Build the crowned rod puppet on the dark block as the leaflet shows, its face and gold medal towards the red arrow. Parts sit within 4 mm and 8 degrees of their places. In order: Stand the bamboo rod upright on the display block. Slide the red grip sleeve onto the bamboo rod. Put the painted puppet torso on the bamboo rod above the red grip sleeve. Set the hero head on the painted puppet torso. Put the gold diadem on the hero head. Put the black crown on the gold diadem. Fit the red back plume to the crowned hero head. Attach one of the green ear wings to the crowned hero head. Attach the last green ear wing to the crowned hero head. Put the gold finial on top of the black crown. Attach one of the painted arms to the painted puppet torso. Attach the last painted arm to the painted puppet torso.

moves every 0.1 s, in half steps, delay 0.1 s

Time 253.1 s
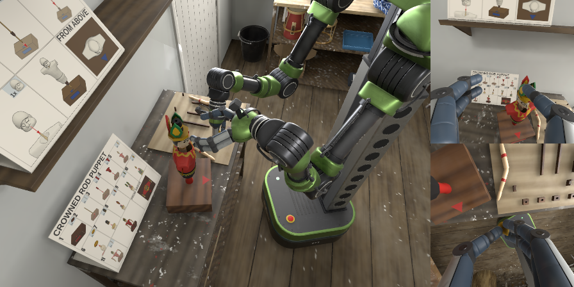C552 R499722434503600509527491596001t500492644i512510647m488511647e565705485 L490640370407531519521504598068t500543645i512458647m488458647e572697367

R470380461504516497500t500503499m500494498
R470382461504516497500
R467382462505516498500
R467382462505514498500
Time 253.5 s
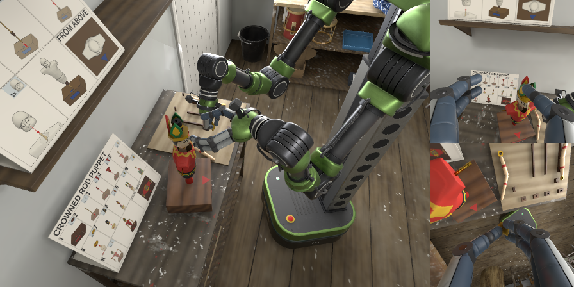C552 R493701426506599511536487592001t500492644i512510647m488511647e552694474 L490640370407531519521504598068t500543645i512458647m488458647e572697367

R468380460505514498500
R466382460504514500500
R460386459504514500500
R453390455504514500500
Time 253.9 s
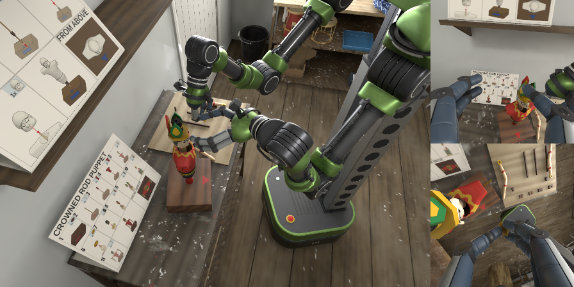C552 R486678418509599514545483588001t500492644i512509647m488511647e541677464 L490640370407531519521504598068t500543645i512458647m488458647e572697367

R442400450503512499500
R433410446503512499500
R430428447502510501500
R434450453502508501500
